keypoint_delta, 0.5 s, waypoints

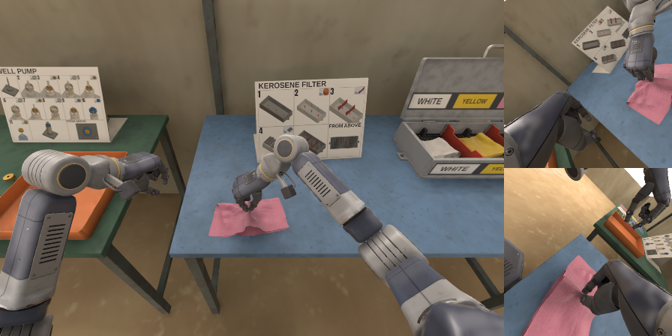R -13 561 388, 1 100 0, -99 1 -13, 0, tips 14 37 125, 17 50 125, 6 45 63, -11 43 56, -22 42 51. L -240 448 379, 7 99 15, -41 17 -90, 9, tips 15 -30 124, 15 -64 125, 7 -44 74, -10 -40 66, -22 -39 60. Base. Head 0 45. Camera 616, 0 71 70, 100 0 0

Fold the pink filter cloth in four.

R501500482498500500498500500t504527489i505476488m500500500r500500500l500500500 L500500500502499503499500495t500500500i500499500m500500499r500500500l500500500 B518500500
